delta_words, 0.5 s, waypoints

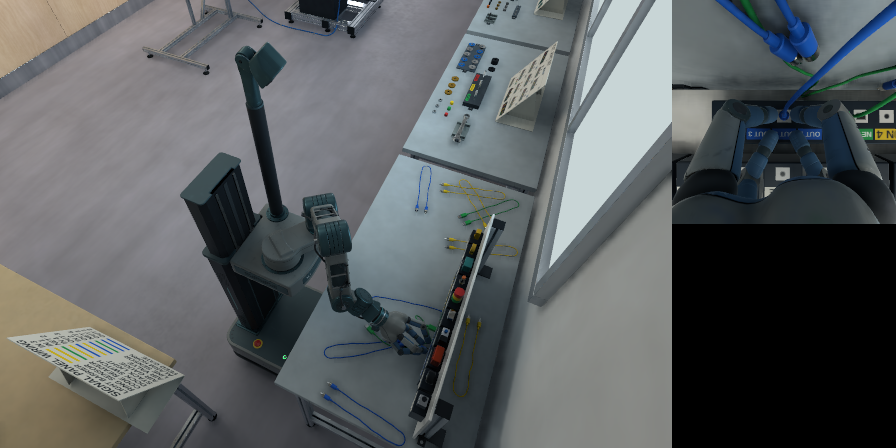R 271 1308 460, 80 45 -39, 60 -63 50, 30, tips 0 -24 157, 25 0 157, 0 25 157, -25 0 157. Base. Camera 1385, -1 81 59, 100 1 0

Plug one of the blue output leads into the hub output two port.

R right 2 down 1 near 1 tipaway 0 close 8t500504500i495500500m500496500r505500500 B500500500
